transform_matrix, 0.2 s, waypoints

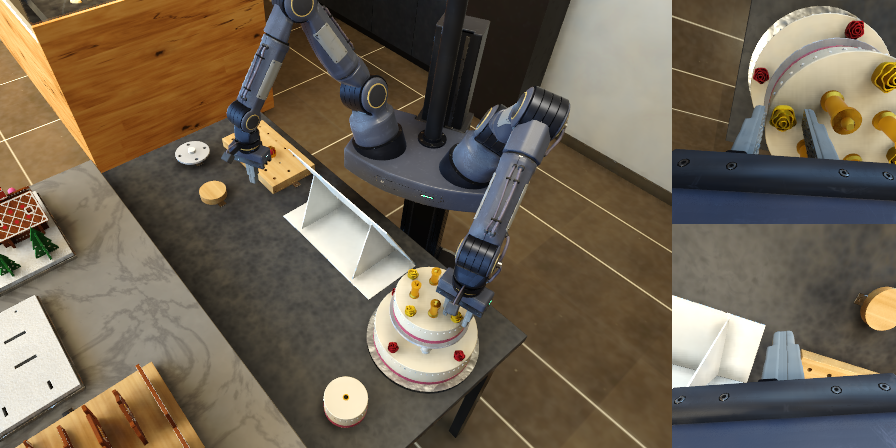R 352 -420 204, 0 0 -100, 0 -100 0, 0. L 557 256 224, 0 0 -100, -21 -98 0, 39. Base. Camera 1235 270 1235, -60 -29 -75, -43 90 0
right matrix: 1.000 -0.002 -0.003 0.352 -0.002 -1.000 0.000 -0.420 -0.003 0.000 -1.000 0.204; gripper: 0.000
left matrix: 0.978 -0.210 -0.001 0.557 -0.210 -0.978 -0.001 0.256 -0.001 0.002 -1.000 0.224; gripper: 0.039
base: 0.000 0.000 0.000

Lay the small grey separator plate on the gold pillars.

right matrix: 1.000 -0.006 -0.004 0.342 -0.006 -1.000 0.000 -0.444 -0.004 0.000 -1.000 0.201; gripper: 0.040
left matrix: 0.978 -0.210 -0.001 0.556 -0.210 -0.978 -0.003 0.256 0.000 0.003 -1.000 0.243
